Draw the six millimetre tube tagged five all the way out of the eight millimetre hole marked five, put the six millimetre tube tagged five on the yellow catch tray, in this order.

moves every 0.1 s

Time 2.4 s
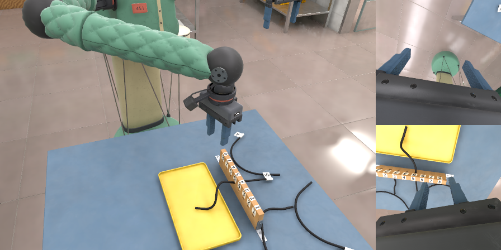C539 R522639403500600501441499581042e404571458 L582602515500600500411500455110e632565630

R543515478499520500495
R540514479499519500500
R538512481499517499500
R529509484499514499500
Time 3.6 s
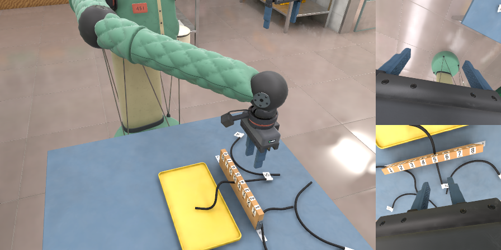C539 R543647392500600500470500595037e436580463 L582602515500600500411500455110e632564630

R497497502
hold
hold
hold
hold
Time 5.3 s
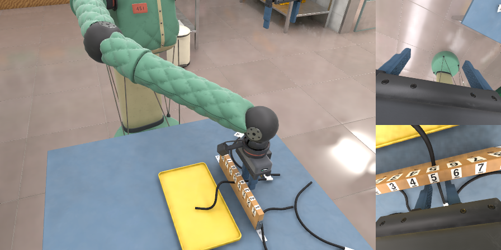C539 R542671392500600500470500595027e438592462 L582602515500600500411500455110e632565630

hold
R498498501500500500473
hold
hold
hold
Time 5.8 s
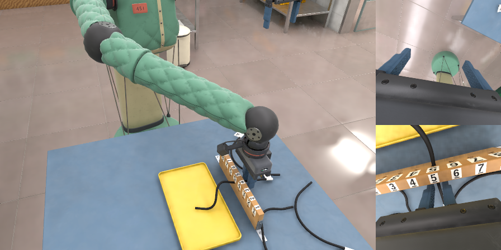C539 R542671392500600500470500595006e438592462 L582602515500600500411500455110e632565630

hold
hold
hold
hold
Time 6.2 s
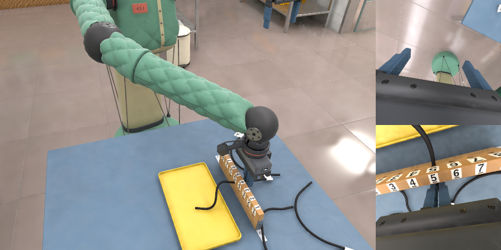C539 R542671392500600500470499595004e438592462 L582602515500600500411500455110e632565629

R504498503499500499500
R510497505498500498500
R520496509497500498500
R527495511497500497500
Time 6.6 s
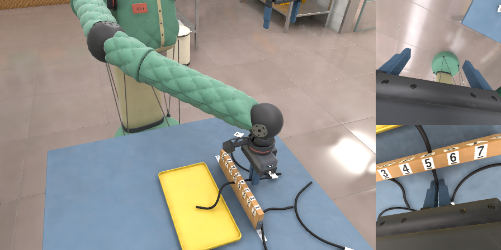C539 R549670394502600498470503595004e440592463 L582602515500600500411500455110e632565630

R533494514496500496500
R533493514496500496500
R534492514496500496500
R532492514496501496500
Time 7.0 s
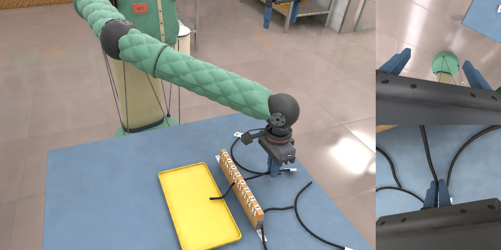C539 R563668399507599492471509595004e448591467 L582602515500600500411500455110e632565629

R535490516495500495500
R535488516495500495500
R537485517496500494500
R534482516496500494500
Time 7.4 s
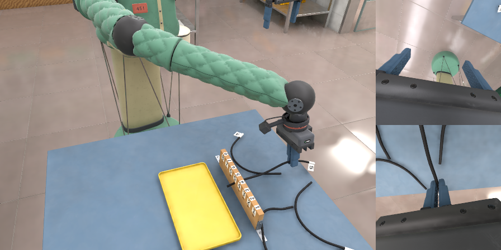C539 R579663405514598486472517594004e457590471 L582602515500600500411500455110e632564629

R526475514496500495500
R517468512497500497500
R506457510500500500500
R497451508503500503500
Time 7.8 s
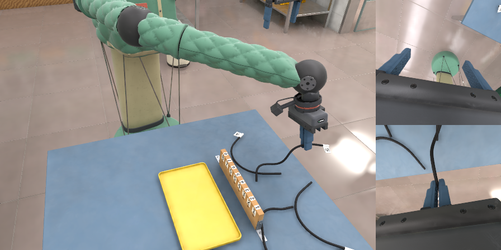C539 R585650410516597484472520594004e460584473 L582602515500600500411500455110e632564629

R490447506505500504500
R486448505504500504500
R485453503503500504500
R487459503503500503500e517487512
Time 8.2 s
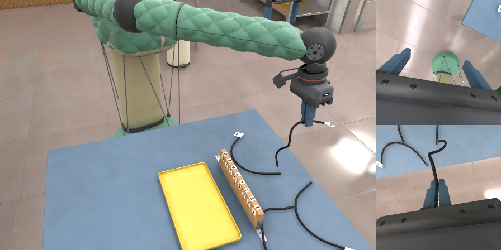C539 R581630411511599490471513595004e459574474 L582602515500600500411500455110e632564629

R491469503503500503500e518494514
R494480502
R496491502
R497497501
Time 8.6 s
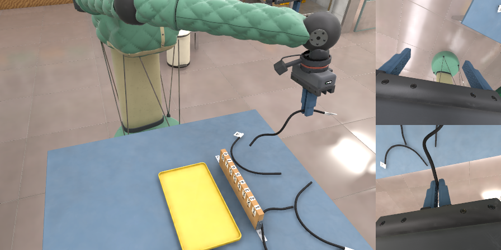C539 R579623412509599491471511595004e460569475 L582602515500600500411500455110e632564629

hold
hold
hold
hold
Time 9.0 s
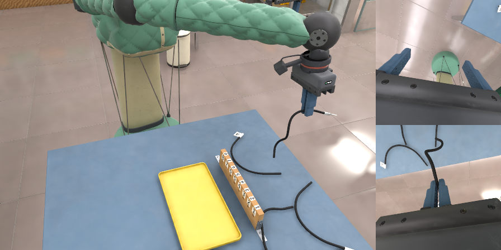C539 R579623412509599491471511595004e460569475 L582602515500600500411500455110e632564629

R497498501
hold
hold
hold
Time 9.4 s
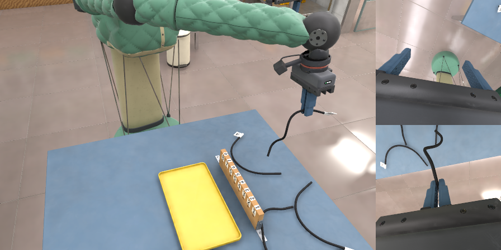C539 R579623412509599491471511595004e460569475 L582602515500600500411500455110e632564629

R493499499500497500500
R487499495500494501500
R476498490501489502500
R468498487501484502500
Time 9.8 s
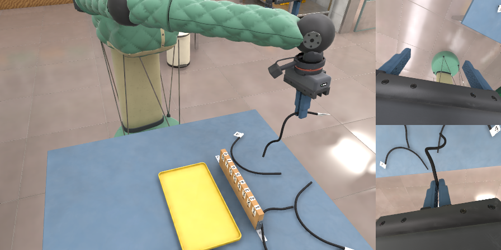C539 R573623409508599493460510591004e456569473 L582602515500600500411500455110e632564629

R462498484501482502500
R460498483502481503500
R461499484502481504500
R462499484501481503500
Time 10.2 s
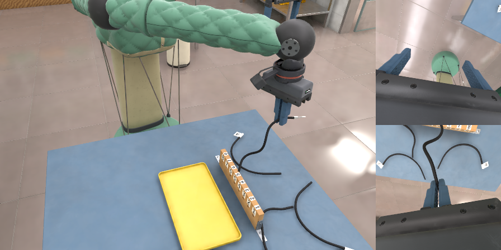C539 R557623402505600497436506577004e444569468 L582602515500600500411500455110e632565629

R461499483501480503500
R461499483501480503500
R461502483501481503500
R461503483501481503500
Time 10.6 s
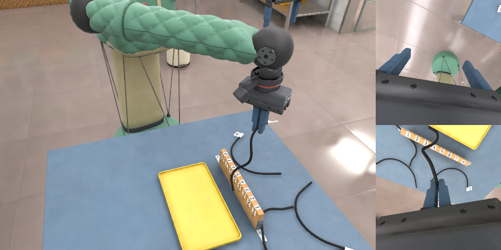C539 R541624394502600499417502556004e433570463 L582602515500600500411500455110e632565629

R461506483501481502500
R461507483501481501500e489510494
R459510482500481501500
R460512482500480500500
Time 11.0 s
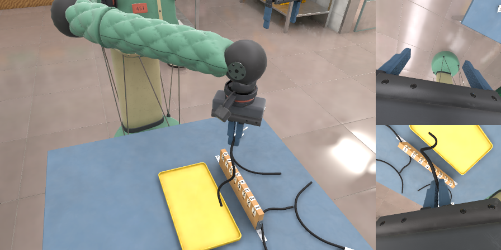C539 R526628387500600500405500531004e421571460 L582602515500600500411500455110e632565629

R461515483500480500500
R462517483500480500500
R467520487500481500500
R471525491500482500500
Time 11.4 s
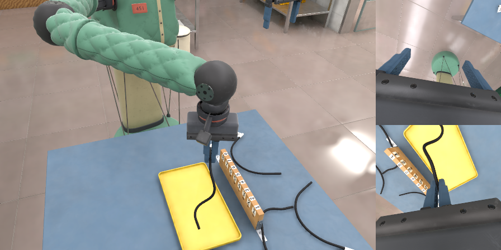C539 R511636381500600500400500503004e410576457 L582602515500600500411500455110e632565630

R478533497500489500500
R483542501
R491547507500499500500
R495547509e505526498
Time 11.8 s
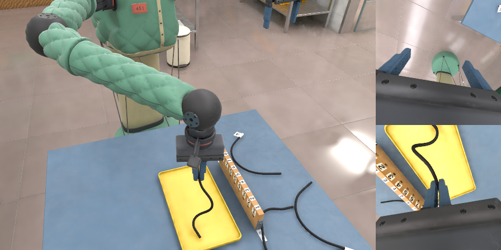C539 R506654382500600500400500496004e403583456 L582602515500600500411500455110e632565630

R497542510e507523499
R498531509e507519500
R498525509
R498520508
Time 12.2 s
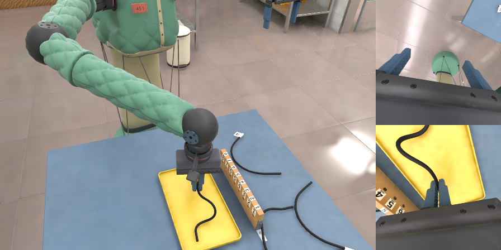C539 R506668385500600500400500496004e401589455 L582602515500600500411500455110e632565630

R498516507
R498513506
R498506504
R499501501
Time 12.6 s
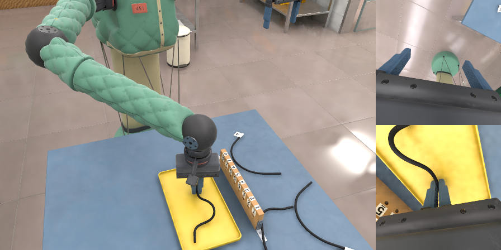C539 R505673387500600500400500496004e400592455 L582602515500600500411500455110e632565630

R499498500
hold
hold
hold
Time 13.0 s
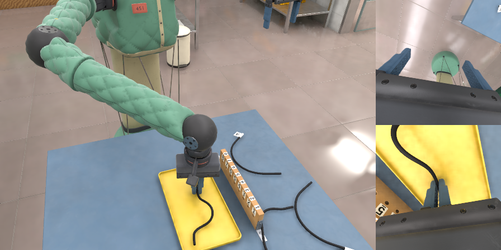C539 R506673387500600500400500496004e400592455 L582602515500600500411500455110e632565630

hold
R498497500
hold
hold
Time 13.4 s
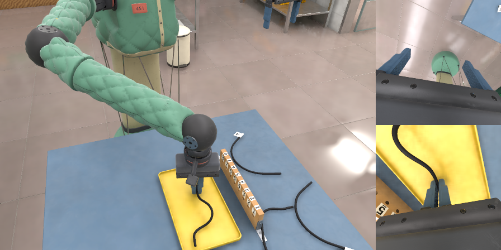C539 R505672387500600500400500496004e400592455 L582602515500600500411500455110e632565630

R499499501
hold
hold
hold
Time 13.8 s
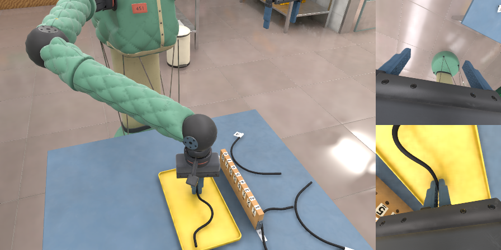C539 R506672387500600500400500496004e400592455 L582602515500600500411500455110e632565630

hold
R499498501500500500523
hold
hold
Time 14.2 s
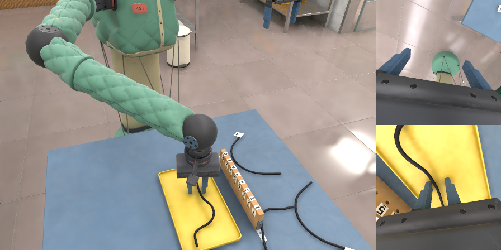C539 R506672387500600500400500496027e400592455 L582602515500600500411500455110e632565630

hold
R498498500500500500507
R498494500
R498488501500500500517
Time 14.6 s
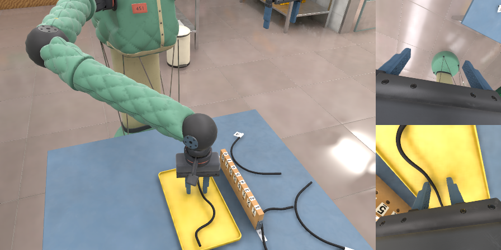C539 R505671387500600500400500496045e400592455 L582602515500600500411500455110e632565630

R499478501
R499469501500500500528
R499458501
R498450501500500500530
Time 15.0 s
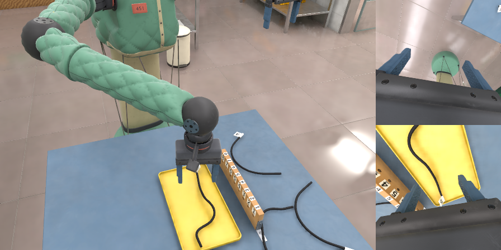C539 R505657387500600500400500496089e399586455 L582602515500600500411500455110e632565630

R499449501e509481503
R499453501500500500509e511482503
R499465501
R499477501
